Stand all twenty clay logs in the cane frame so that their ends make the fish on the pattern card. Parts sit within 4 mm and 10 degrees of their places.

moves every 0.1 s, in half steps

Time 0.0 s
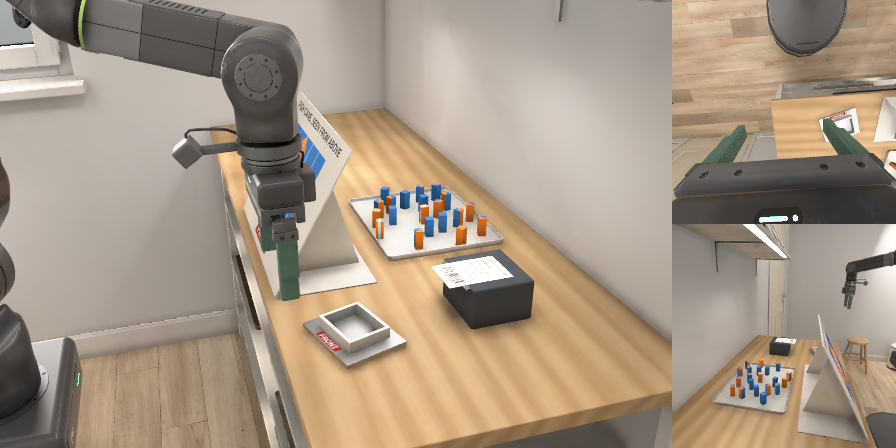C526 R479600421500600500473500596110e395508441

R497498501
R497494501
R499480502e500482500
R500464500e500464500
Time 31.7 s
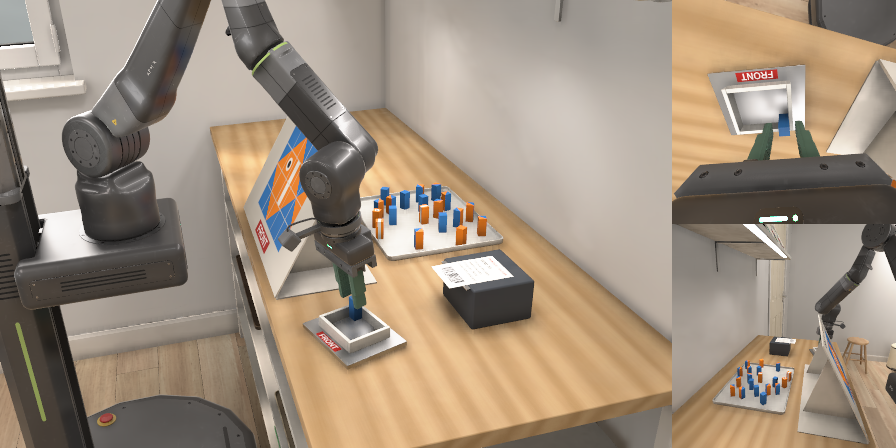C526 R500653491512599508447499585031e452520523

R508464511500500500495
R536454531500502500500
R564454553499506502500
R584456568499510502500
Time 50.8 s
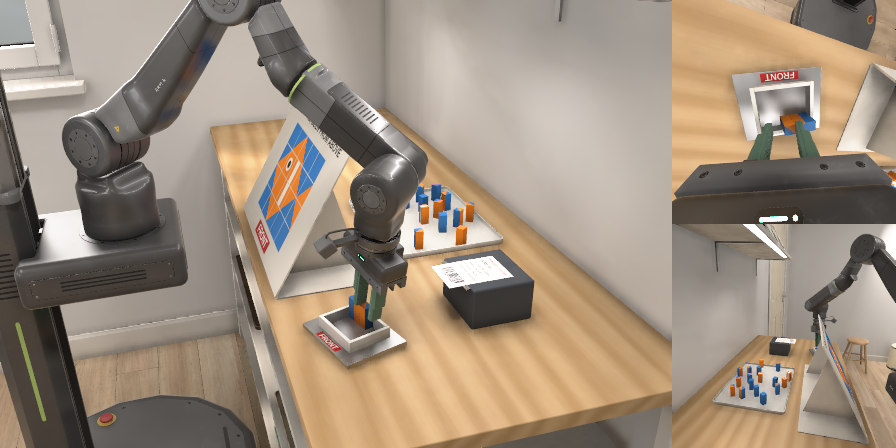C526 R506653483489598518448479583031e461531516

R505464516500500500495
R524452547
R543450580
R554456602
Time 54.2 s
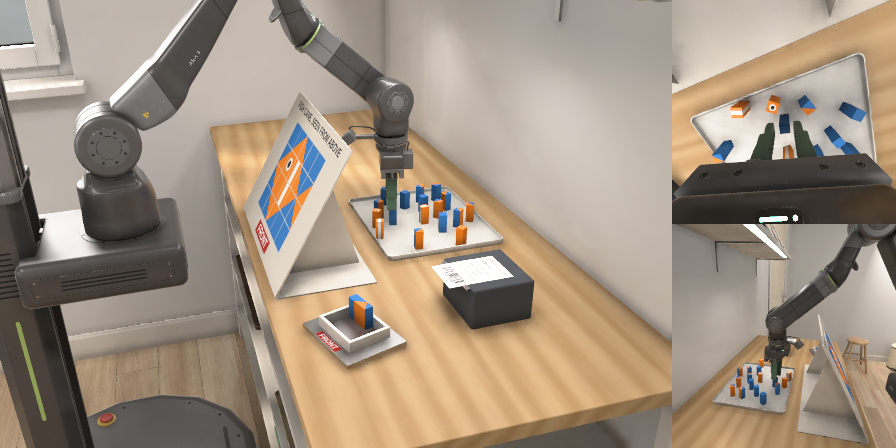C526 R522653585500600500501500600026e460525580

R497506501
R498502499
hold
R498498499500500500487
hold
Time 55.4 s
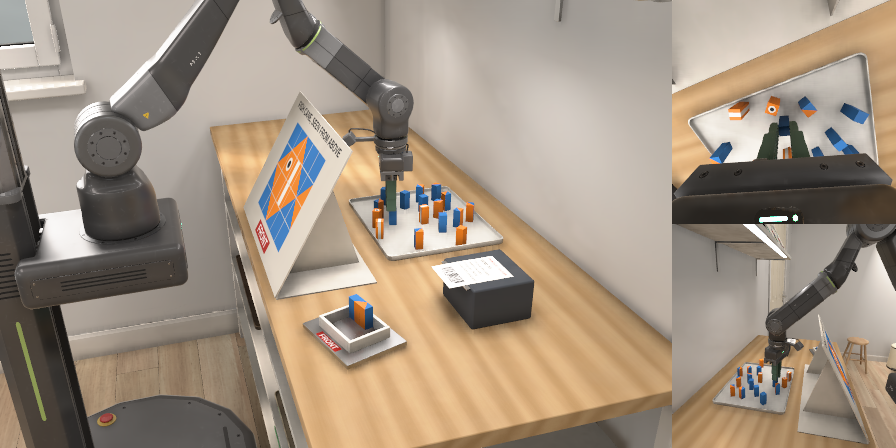C526 R522654585500600500501500600015e461526580

R500478500
R502458496
R512446474503496499500
R526446448503494499500
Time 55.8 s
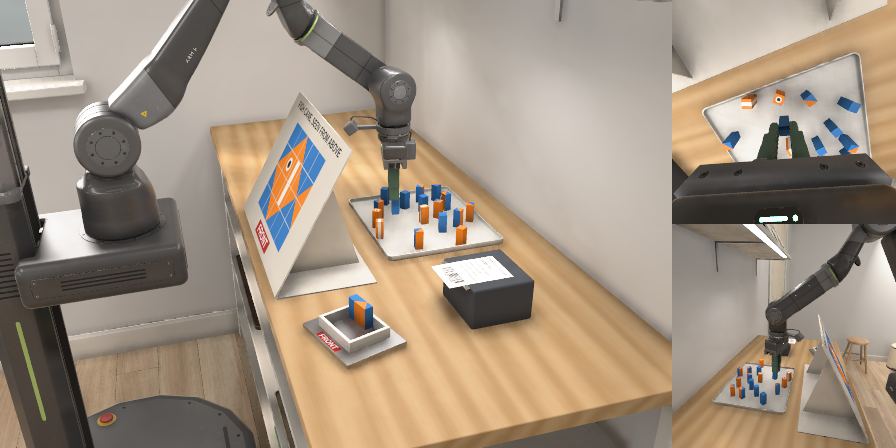C526 R523647583501600501500499600015e458522578

R538454418503490499500
R541462395504488500500
R532466383506486501500
R521464382504484500500
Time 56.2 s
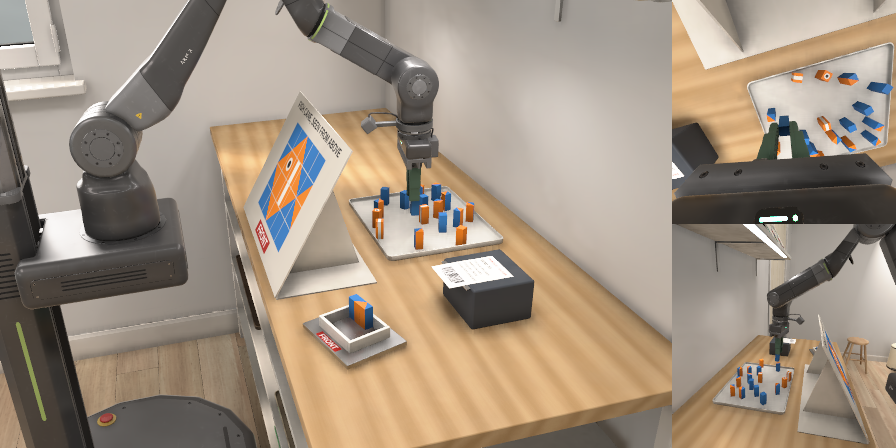C526 R532637559500600505490495599015e459521565

R509462382504480500500
R499464381506480501500
R489470378506480501500
R482476379505480503500
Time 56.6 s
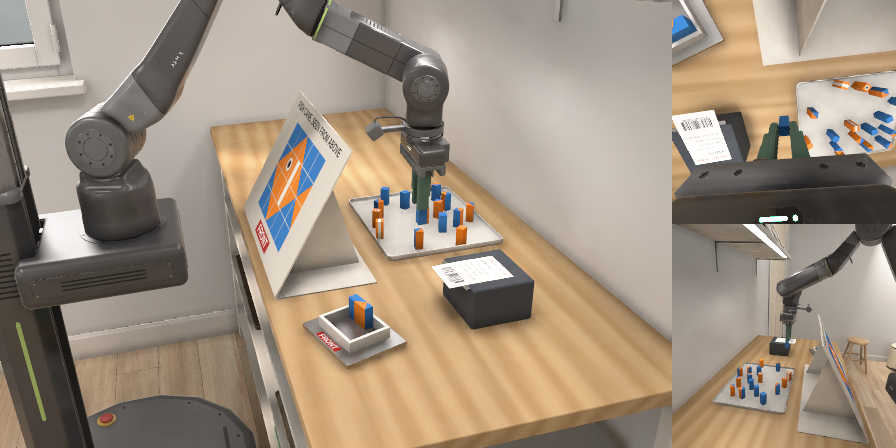C526 R531630532498600510475490596015e459520550

R472488380505478503500
R465498381505478503500
R457510383505480503500
R449522388505482503500
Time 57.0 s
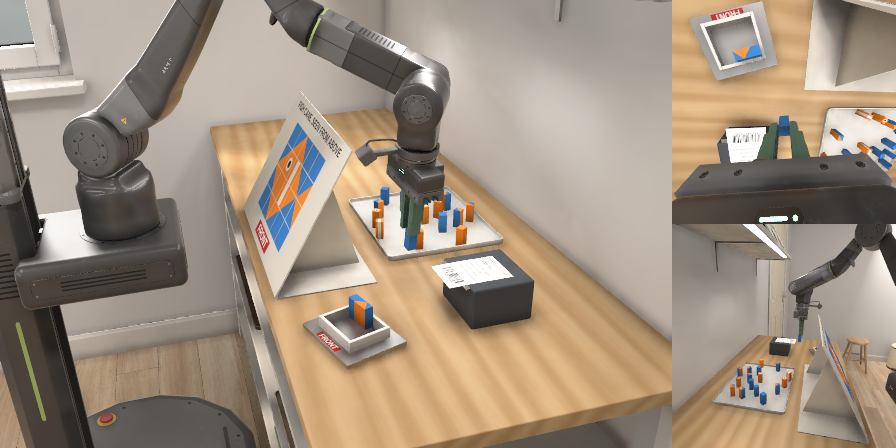C526 R524631506494599514460485590015e458521536

R442532393505482503500
R438538400504484502500
R443536412504486502500
R450530425502490501500
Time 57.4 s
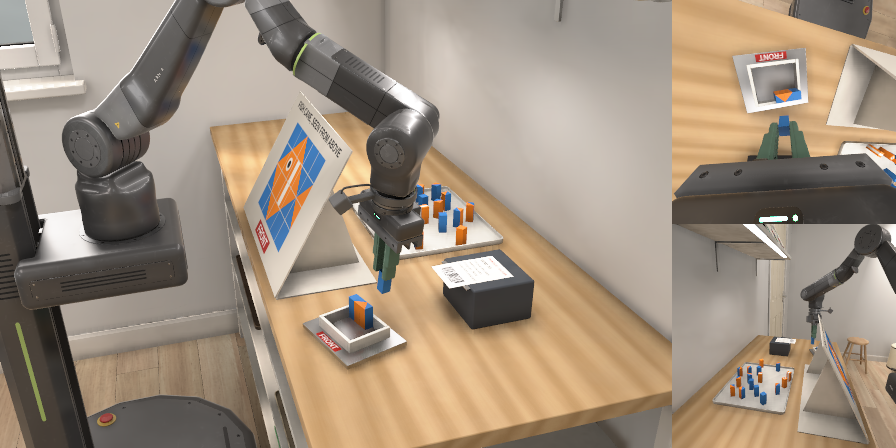C526 R513639487491598517451481585015e458525522

R464516444502494501500
R478506465499496502500
R491500484
R496498495500498500500
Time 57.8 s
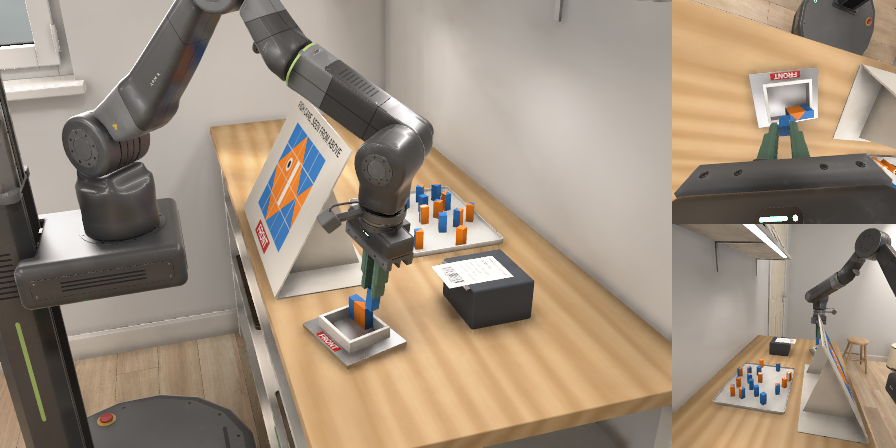C526 R508641478490598517448481583015e457527517

hold
hold
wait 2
R498498504
R497498505
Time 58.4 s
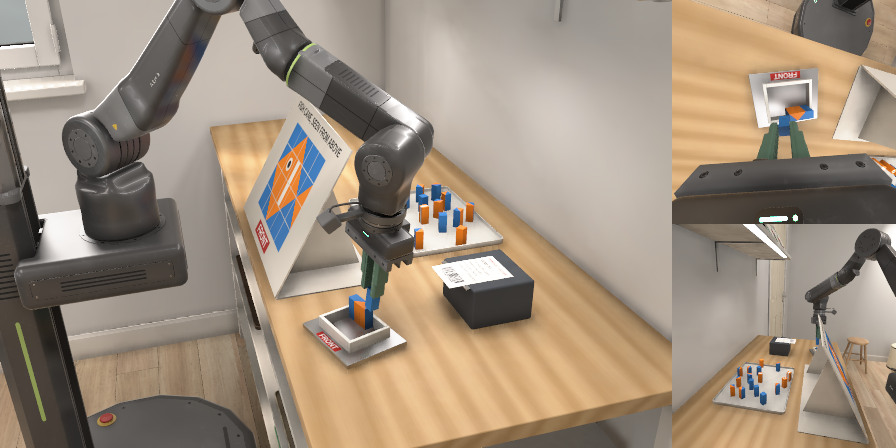C526 R508641479490598517448480583015e457527516

hold
hold
hold
R497512501498500499500
R497526501
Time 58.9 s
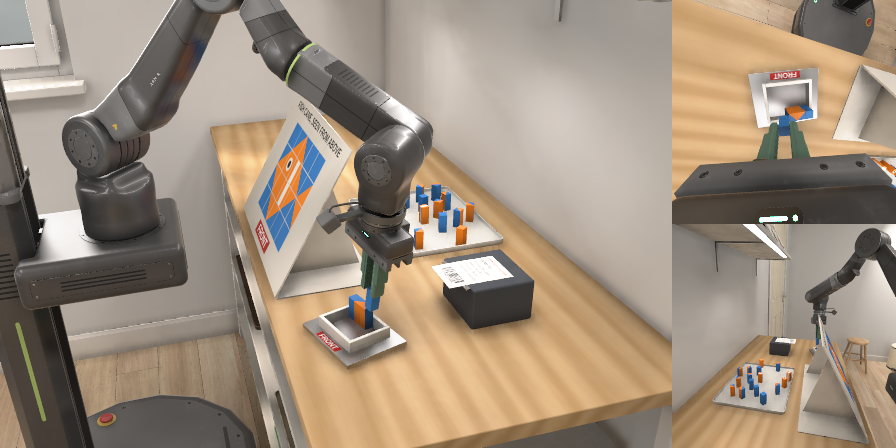C526 R507642479490598517448481583015e457527516

R498534504
R498534504
R498532504
R497528505
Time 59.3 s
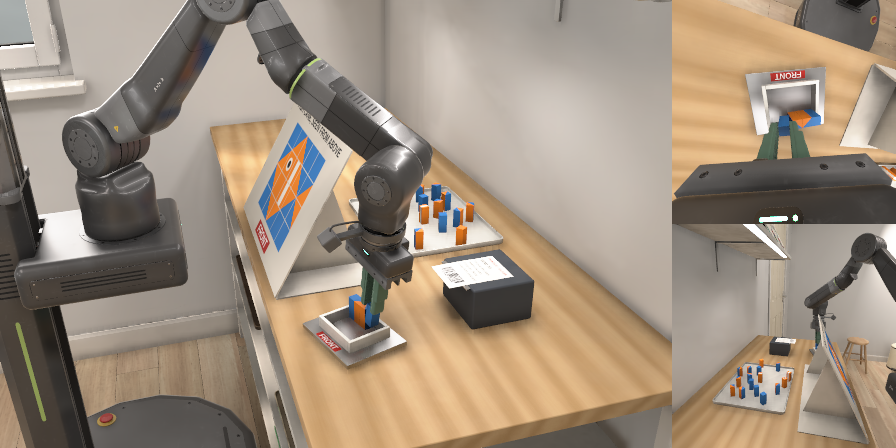C526 R508650479490598516448481583015e460531515

R497516505
hold
hold
R498500499
R498504499500500500516
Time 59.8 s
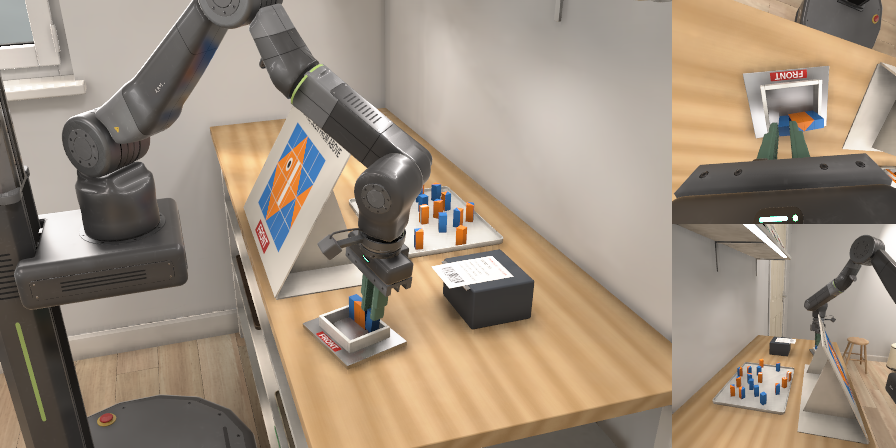C526 R508652479490598516448481583015e461532515

hold
hold
hold
R499498502
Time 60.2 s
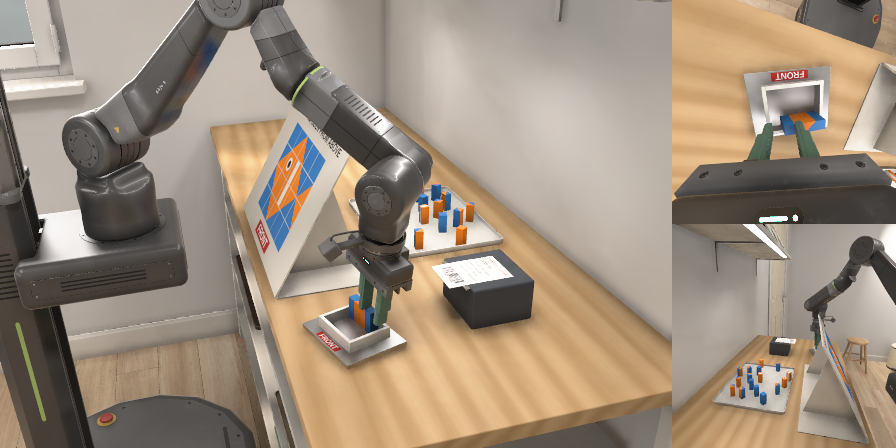C526 R508653479490598516448481583031e462532515

hold
hold
hold
R498484504
R500470513501500498495
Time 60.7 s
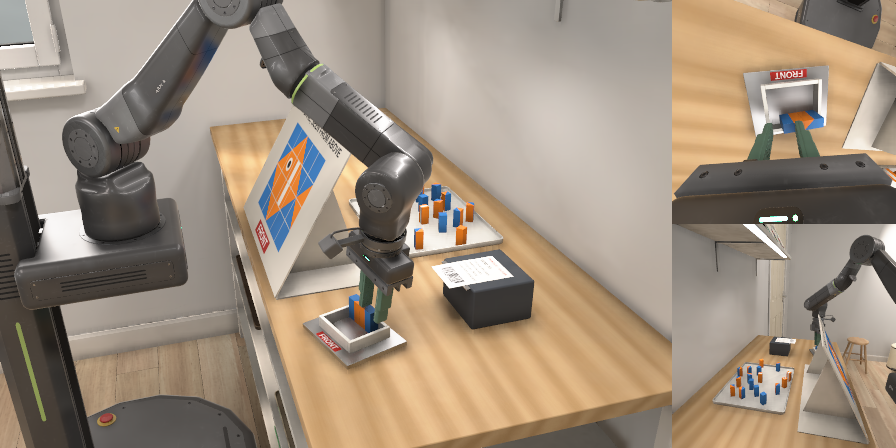C526 R508651480490598517448481583031e461532515

R506472551
R513486589498496499500
R521492612496490498500
R526492616496482498500
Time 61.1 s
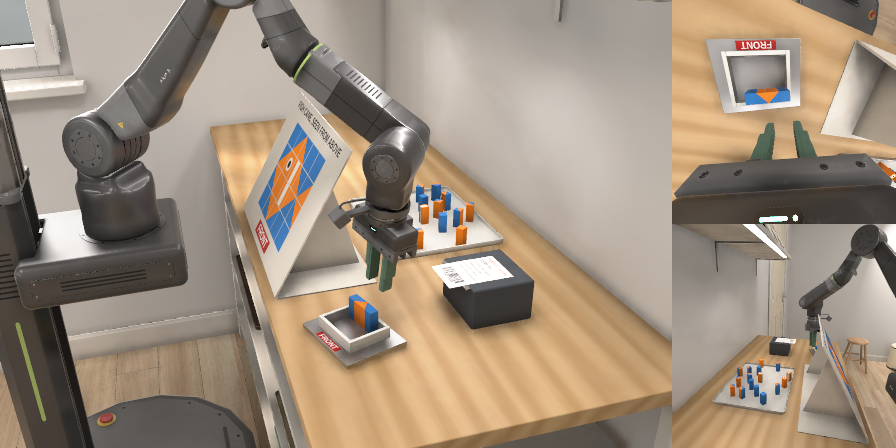C526 R512648499491599514443483580026e461526526

R531492615496474498500
R536496613497468496500
R540496611497464494500
R543496610497460494500
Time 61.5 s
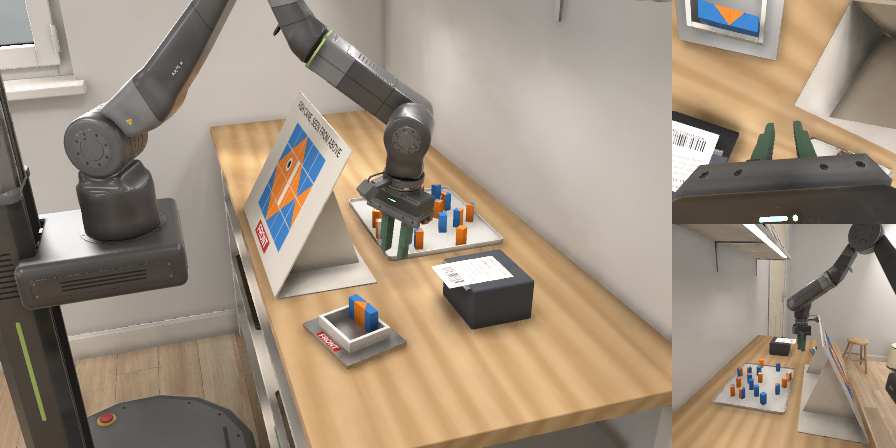C526 R520647523491599509424487564026e463525541

R547498610495456493500
R551498607495456493500
R554498607498456492500
R555500605498456492500
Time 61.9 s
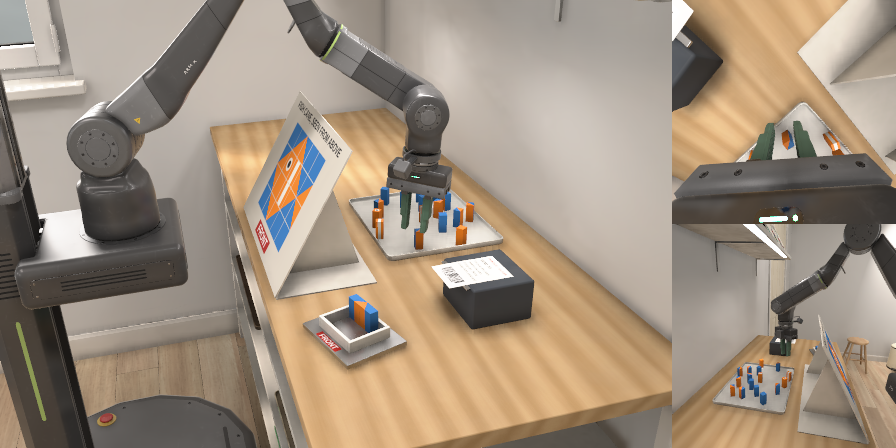C526 R532647547494600503407493536026e466527556

R557500604498458492500
R558500602499462493500
R553500590499468493500
R544500574499474493500
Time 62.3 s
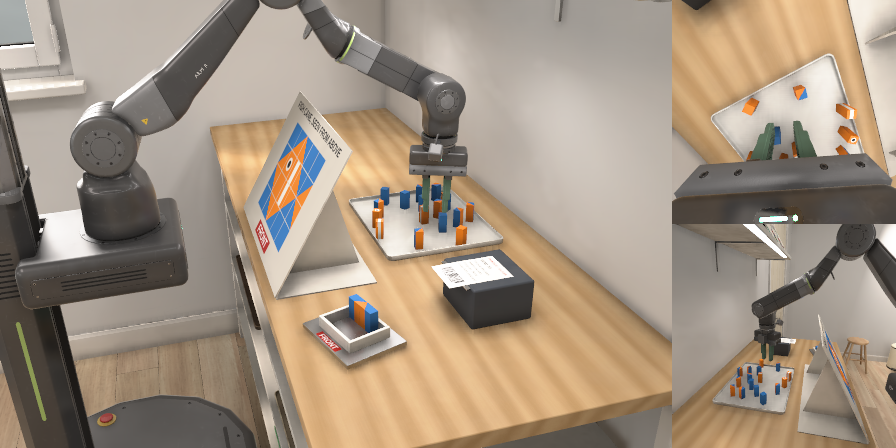C526 R544647568498600500400498509026e470533569

R531498551500482496500
R520498531501488498500
R509498516501494498500
hold
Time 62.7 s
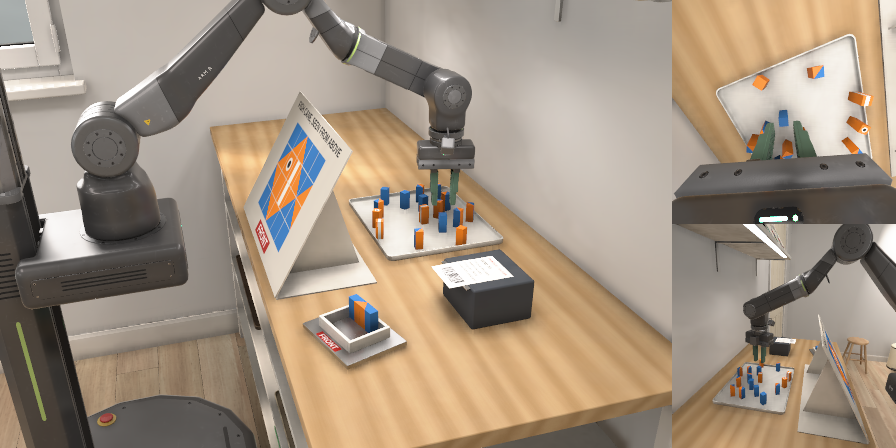C526 R548647574500600500400500501026e472536573

hold
hold
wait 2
R497500496
hold
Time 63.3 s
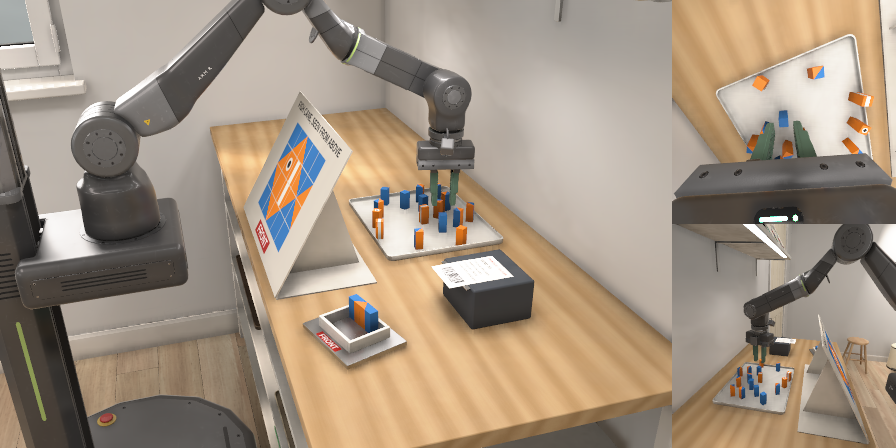C526 R548648574500600500400500502026e472536573

hold
hold
R500512500
R500528500500502500500
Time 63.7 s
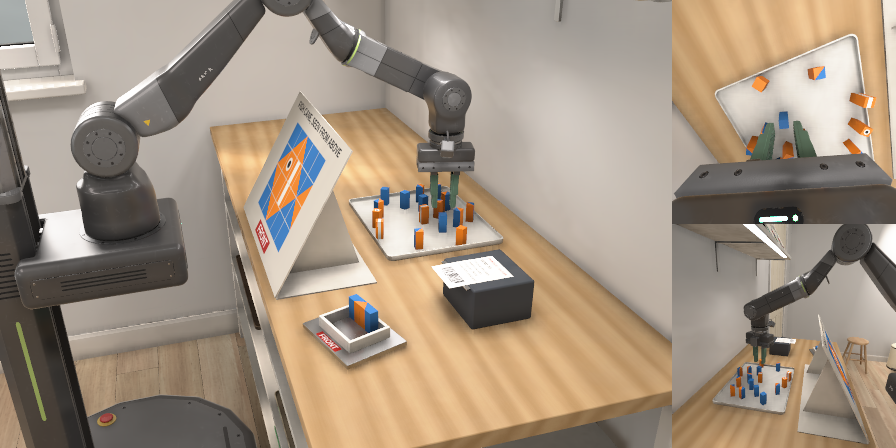C526 R548650573500600500400500502026e472537573

R500530500
R498520499
R498512499
R498506499
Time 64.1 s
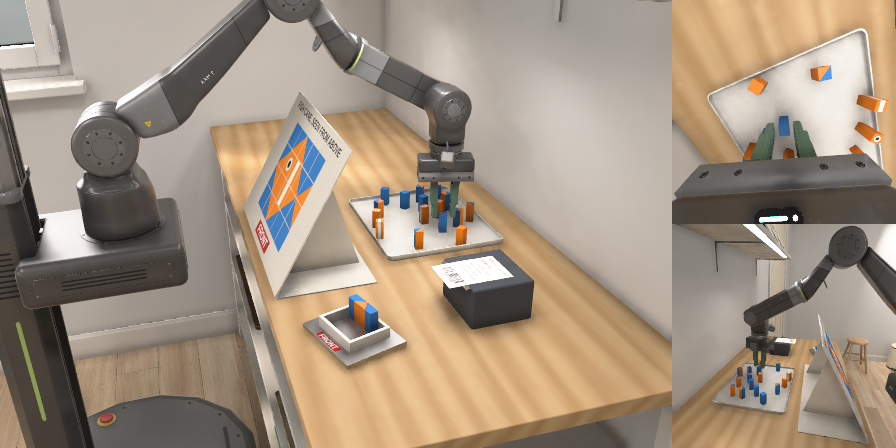C526 R548654573500600500400500503026e474540573

hold
hold
R497498501501500498487
hold
R498498499500500500500
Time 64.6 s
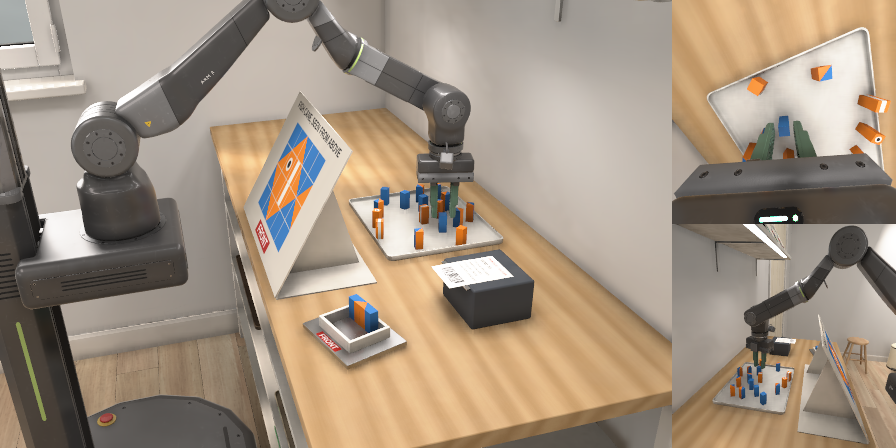C526 R548654573500600501400500503026e474539573

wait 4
R498498499500500500497
hold
hold
R499498502
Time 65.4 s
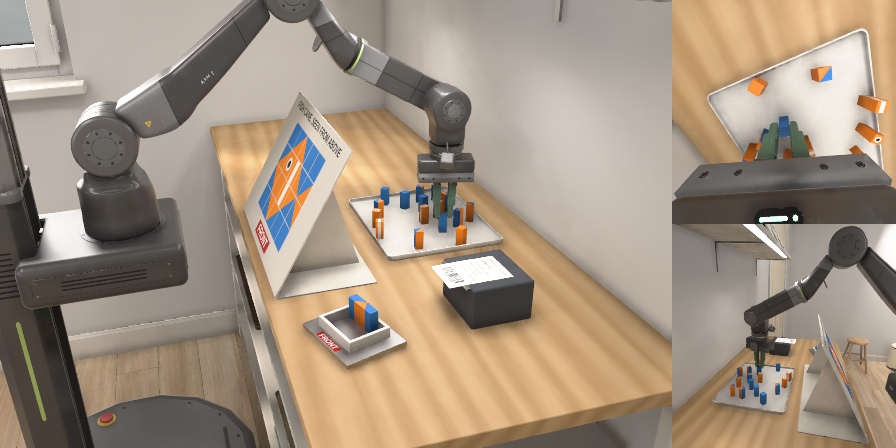C526 R548654573500600501400500503015e474540573

R499488502
R497468501500498500500
R490452485500492500500
R478446461500484500500
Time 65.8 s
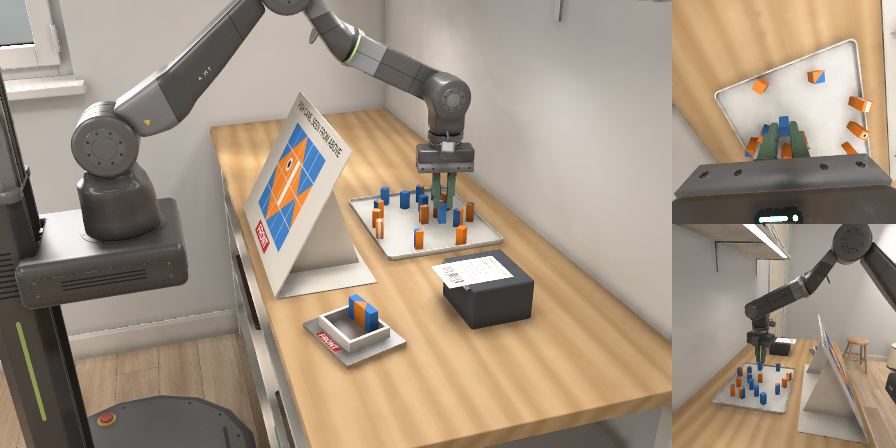C526 R548649572500600501400500500015e472536572

R465454431500474500500
R450472407500466500500
R444486390500462500500
R442492384500462500500
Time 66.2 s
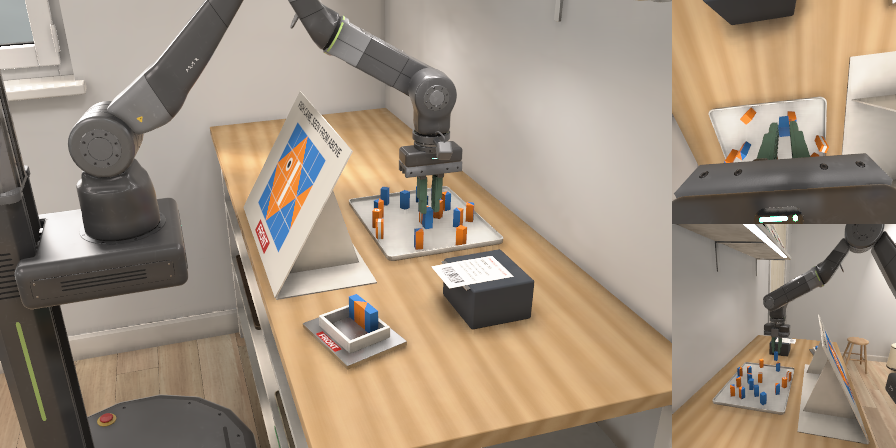C526 R537642550500600501404500473015e465527562

R444496385500462500500
R444498385500464500500
R447496385500470500500
R449496384498478499500
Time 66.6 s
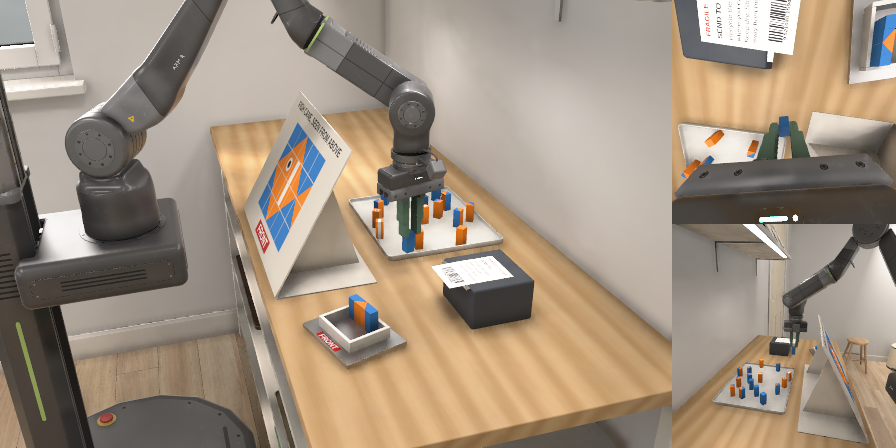C526 R525641525500600501413501450015e460521548

R452498383497486501500
R455498382
R459498380
R460498380
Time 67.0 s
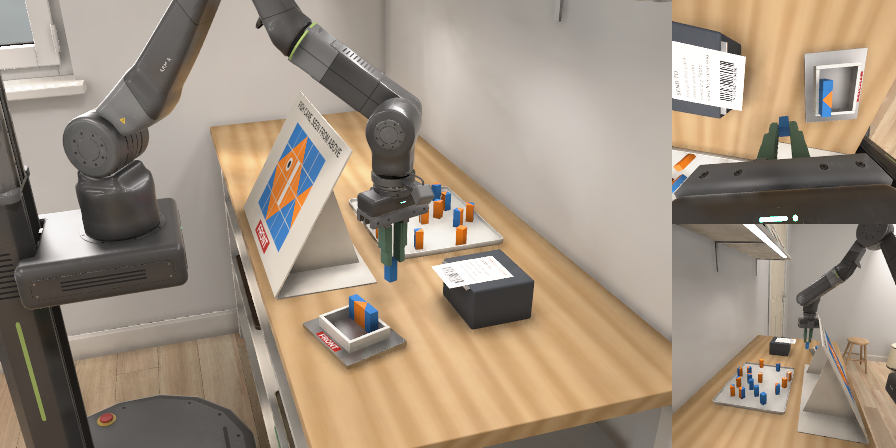C526 R516641499500600501415500447015e457520534

R464498387
R470498400
R479498422
R485498448
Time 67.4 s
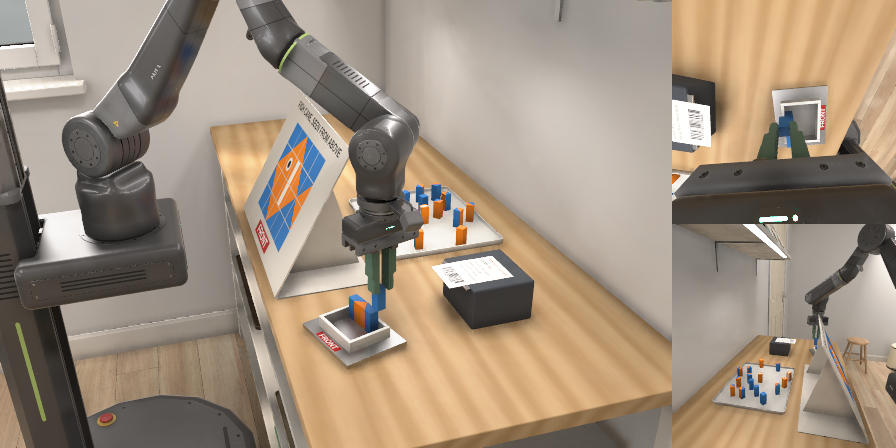C526 R511642479500600501415500447015e455522523

R490496472
R495498488
hold
hold
hold
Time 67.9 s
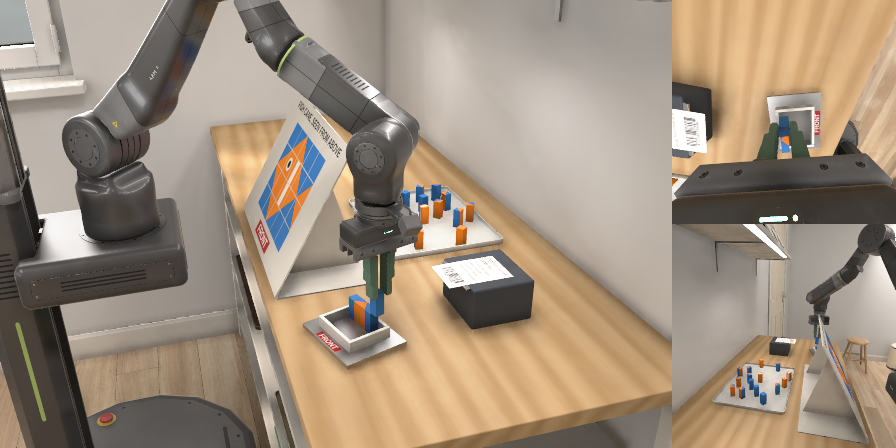C526 R510641476499600500415500447015e455523520

hold
hold
R497498505
hold
hold
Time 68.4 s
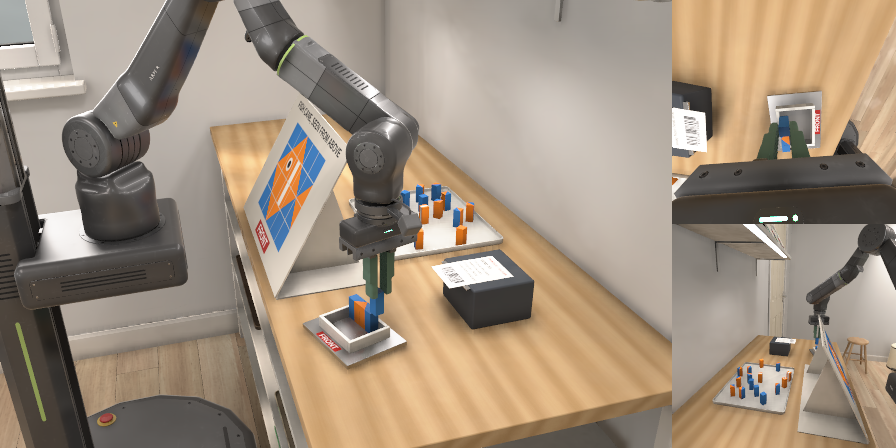C526 R510641476499600500415500447015e455523521

hold
R497510501
R498524504
R498528504
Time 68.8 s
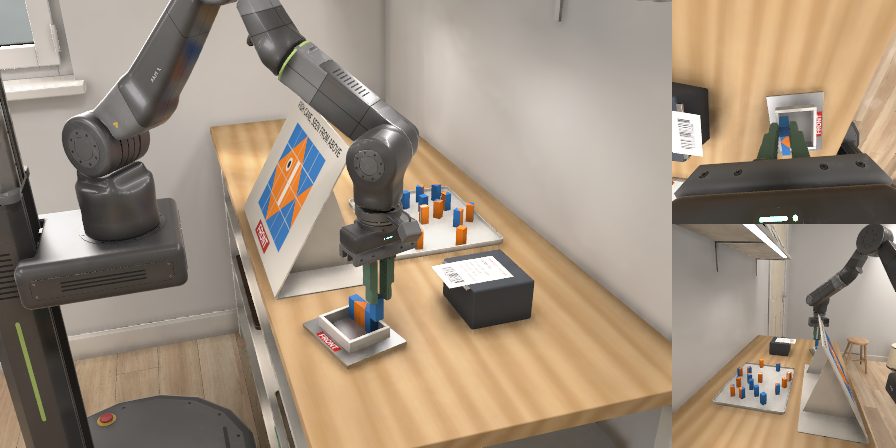C526 R510645477499600500415500447015e456524520

R498524504
R496522503
R499524502
R499522502
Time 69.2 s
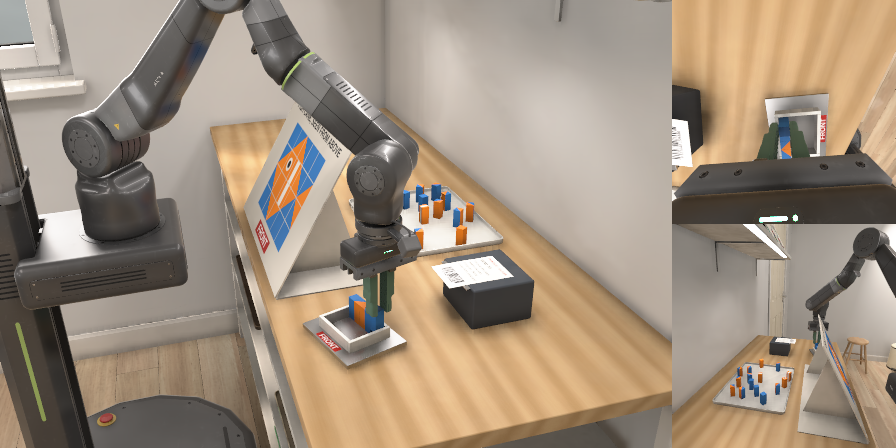C526 R510651477499600500415500447015e459527519

R499516502
R499510502
R499506502
hold
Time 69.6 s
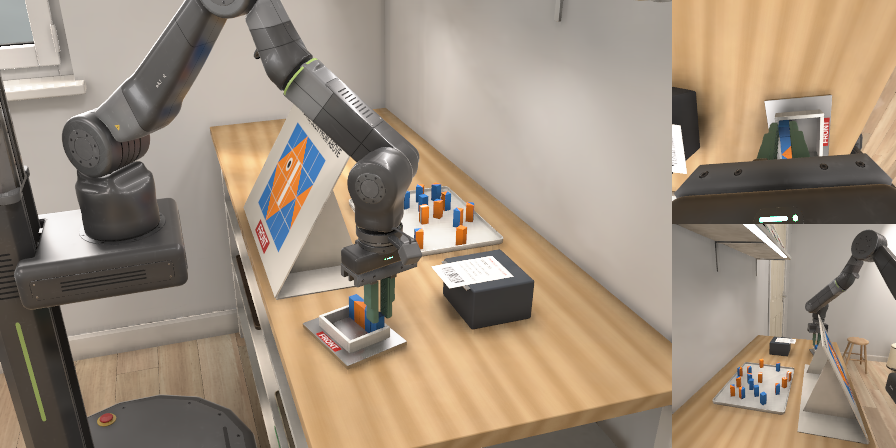C526 R510653477499600500415500447015e460529519

hold
R497500501500500500516
hold
hold
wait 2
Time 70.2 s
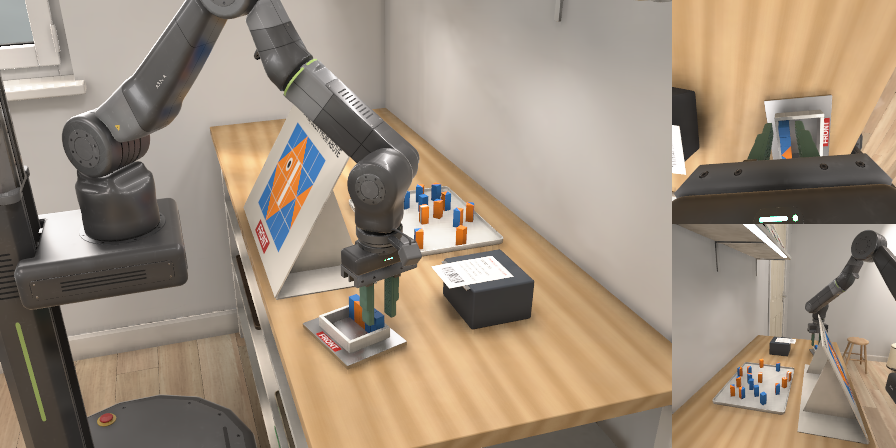C526 R510653477499600500415500447031e460529519

hold
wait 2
R499482506
R502470517500500500495
R507472554
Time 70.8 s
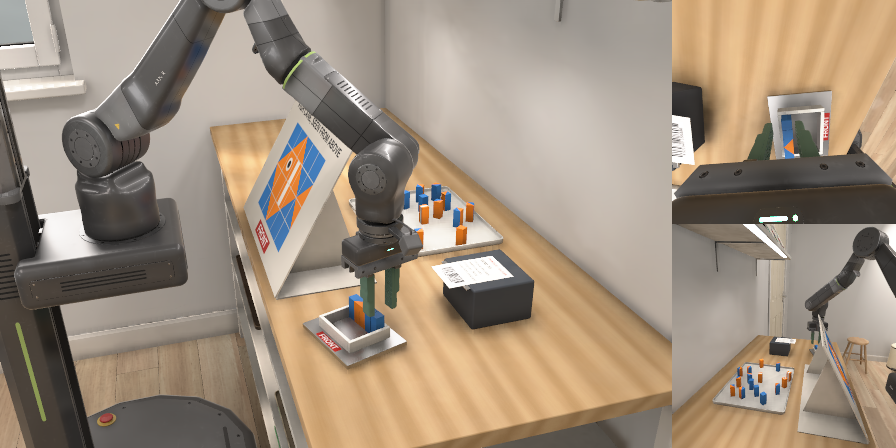C526 R511649480499600500415500447031e459527520

R514484592
R519492615
R523492622
R524494623
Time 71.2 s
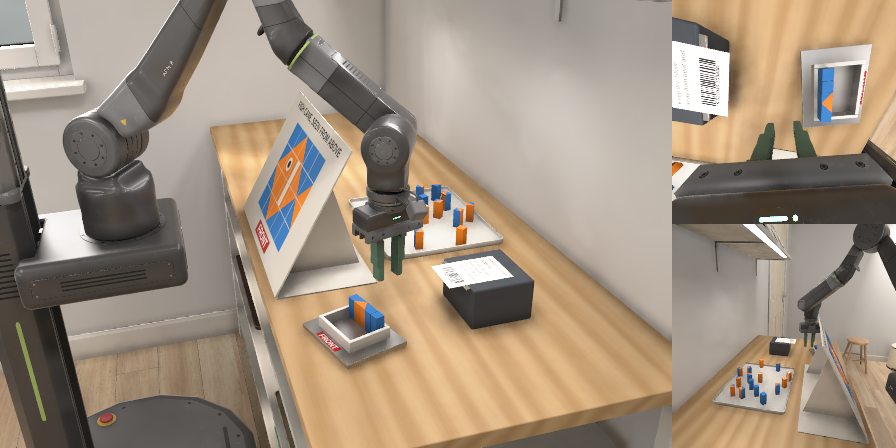C526 R516648504499600500415499447026e459523533

R528494620501498498500
R533494620501496498500
R533496620500492500500
R535498619500488500500
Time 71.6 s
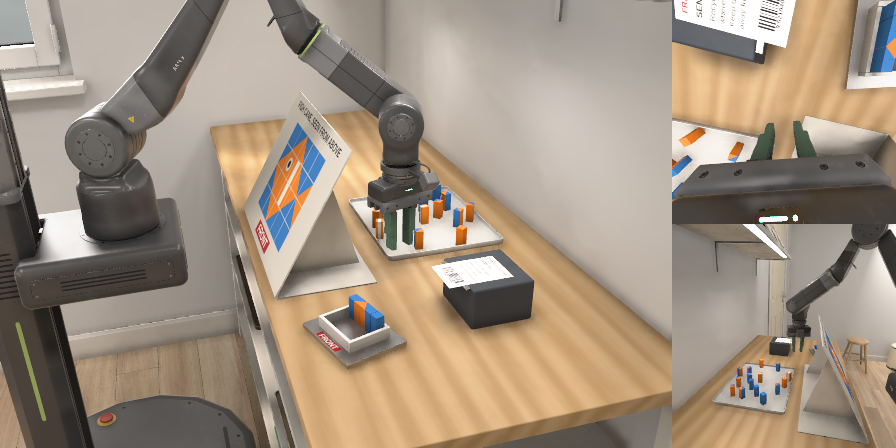C526 R523647531499600500418499443026e461522548

R539498617503484499500
R542498616503482499500
R543500614500480500500
R544500615500478500500
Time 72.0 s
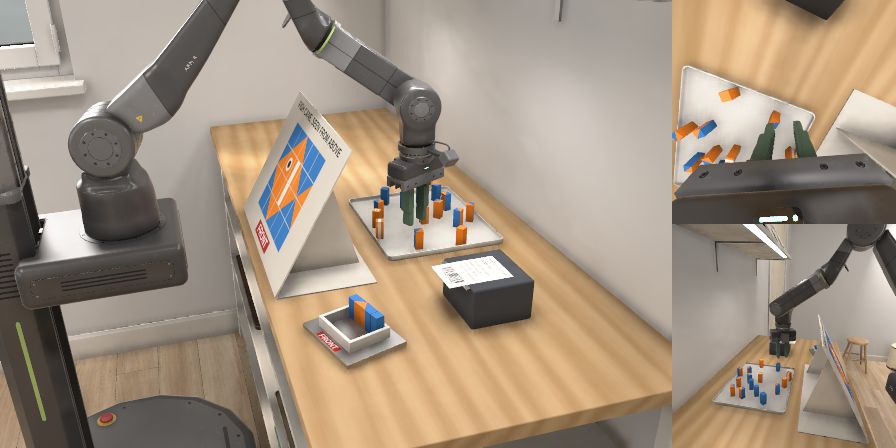C526 R533647556499600500427499432026e464525562

R545498613501478498500
R548500613501480498500
R547500610502482501500
R545500597502484501500
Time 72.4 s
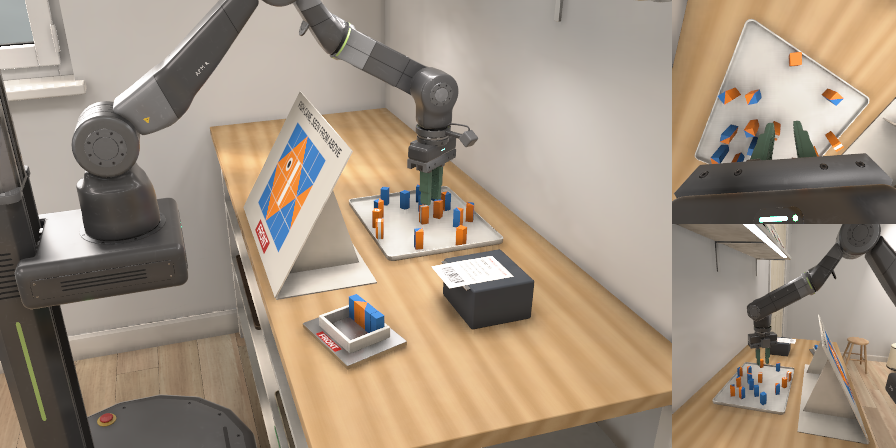C526 R543647580499600500437499422026e468533575

R539500583501486498500
R528498558501490498500
R517498536501494498500
R508498515
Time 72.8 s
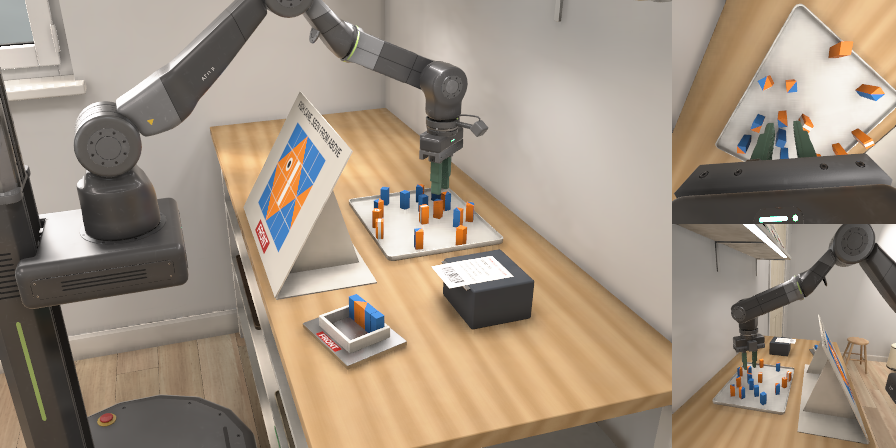C526 R549647591500600500443500418026e471539582

hold
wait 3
R499498497
hold
R499500497
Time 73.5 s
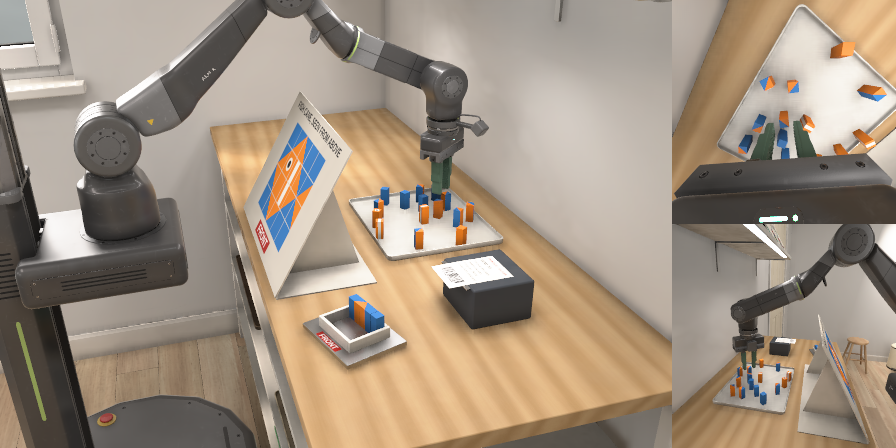C526 R549647591500600500443500418026e471539582

hold
hold
hold
R497512501
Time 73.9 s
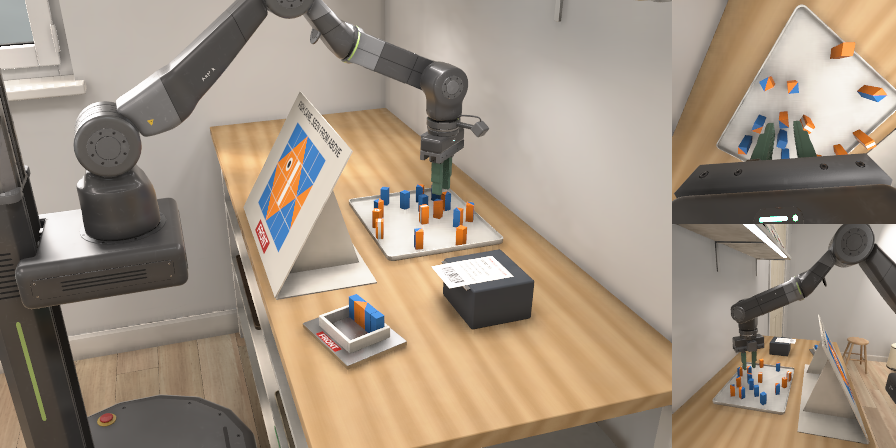C526 R549648591500600500443500418026e471539582

R497528501
R497530501
R498522499
R498512499
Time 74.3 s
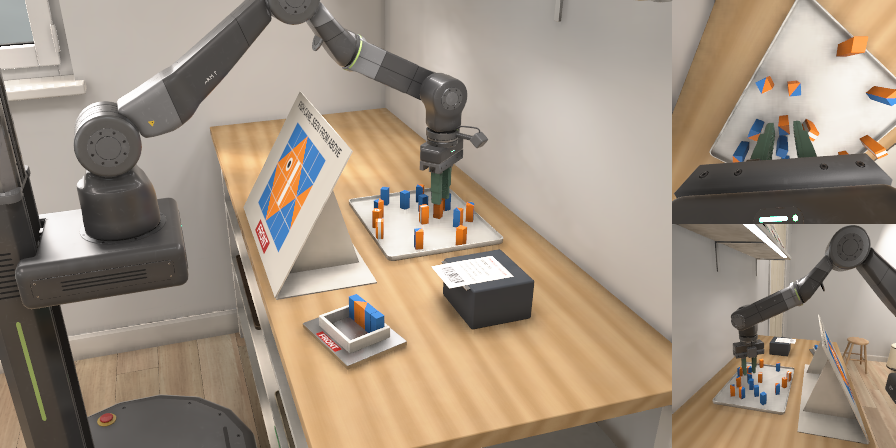C526 R549654591500600500443500418026e473542583

R498504499
hold
R498498499500500500487
hold
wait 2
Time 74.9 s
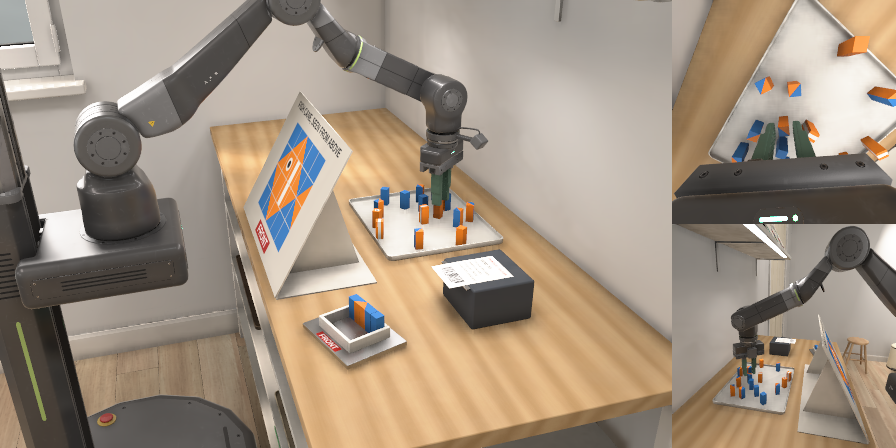C526 R549654591500600500443500418015e473542583

hold
hold
R498500499500500500497
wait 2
R497478501
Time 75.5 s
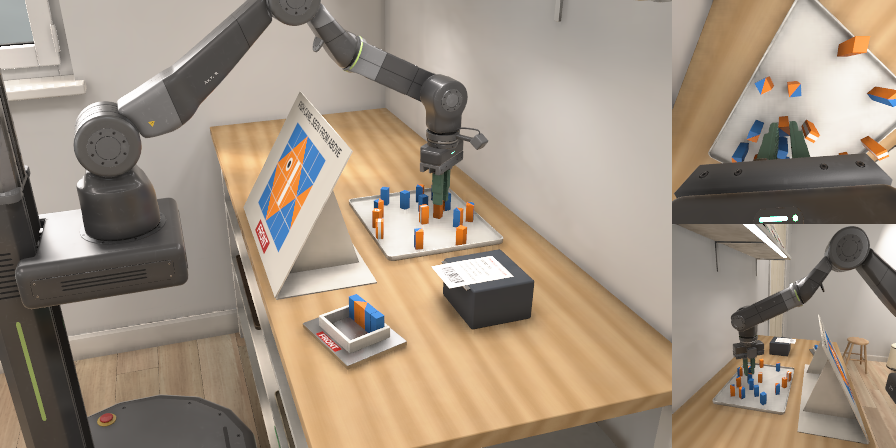C526 R549654591500600500443500418015e473543583

R496458495
R491446470
R484448441
R474464409503504499500
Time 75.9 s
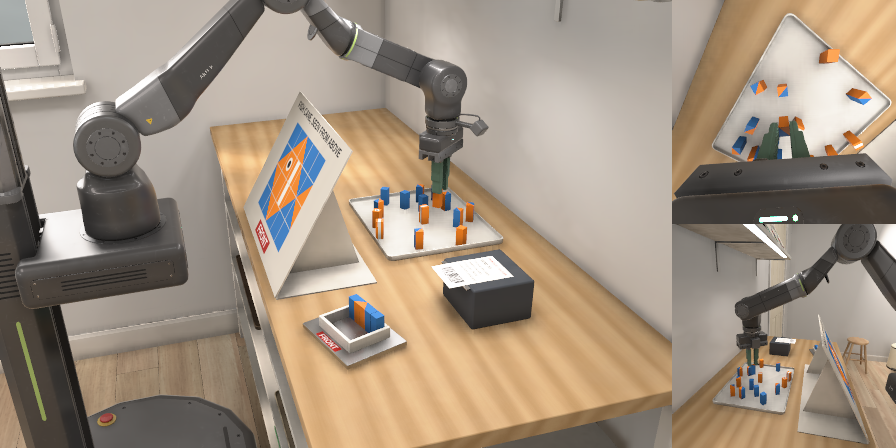C526 R547644585500600500443500418015e470535578

R465482388503506499500
R459492378503508499500
R458494380504512497500
R455494382505514496500
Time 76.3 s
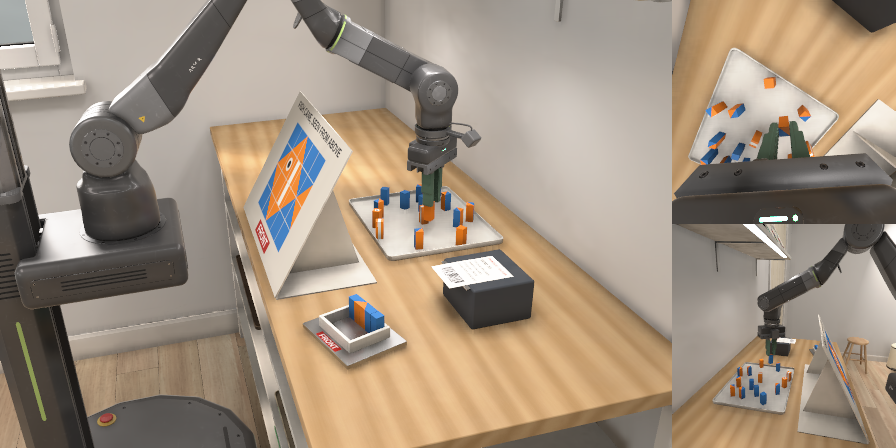C526 R540642560501600503437503422015e465527564

R452496383505516496500
R449496384503518495500
R448496385503520495500
R445496388505520496500
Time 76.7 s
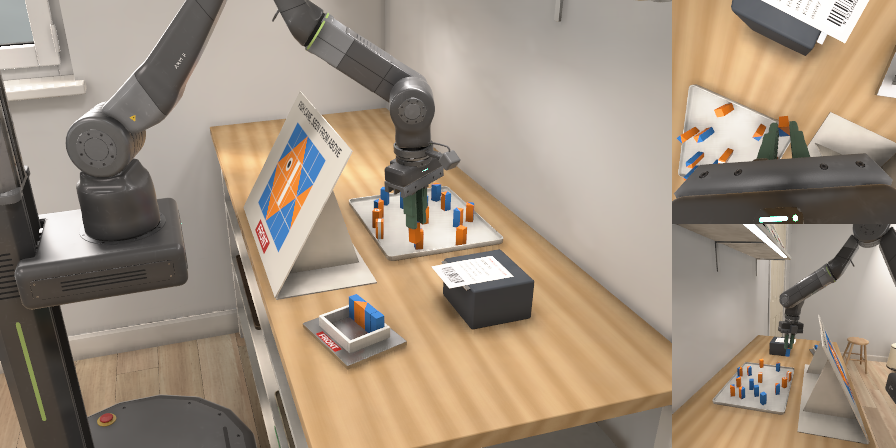C526 R529641534506600506428509431015e460520550

R440498388505518496500
R437498390504516493500
R433498393503516495500
R428496397502514496500
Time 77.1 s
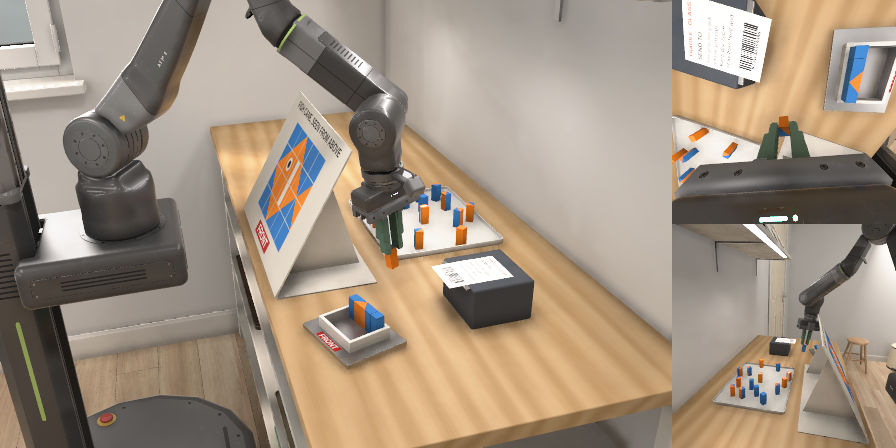C526 R516641510511599509420514442015e453516536

R425496403502512496500
R429496413502508496500
R434496428501504498500
R450498450
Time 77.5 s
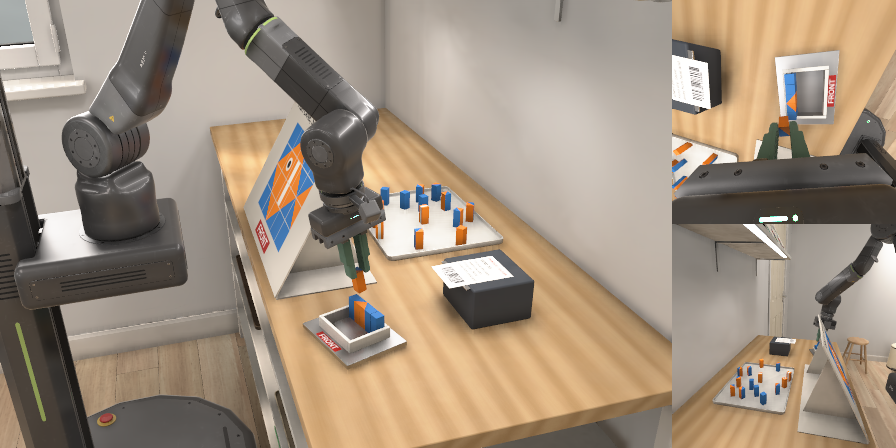C526 R501641491514598510417517447015e445514525

R468498471497502501500
R484498487
hold
hold
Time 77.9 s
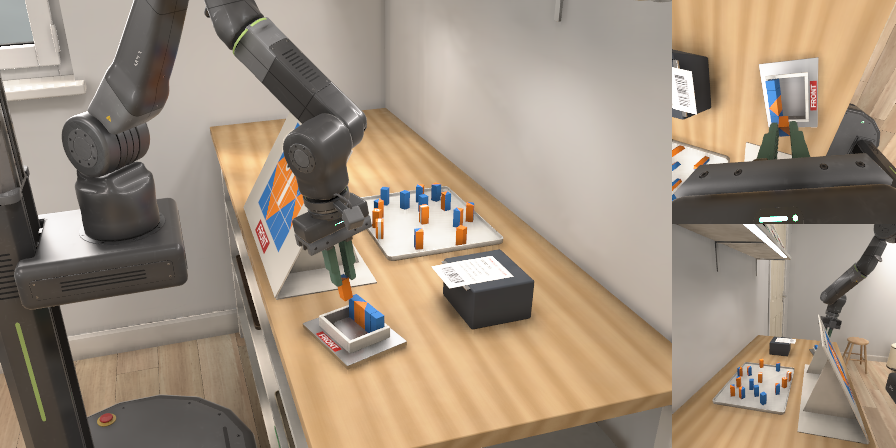C526 R497641486514599509416517448015e443513523

hold
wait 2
R498498504
hold
R498498504
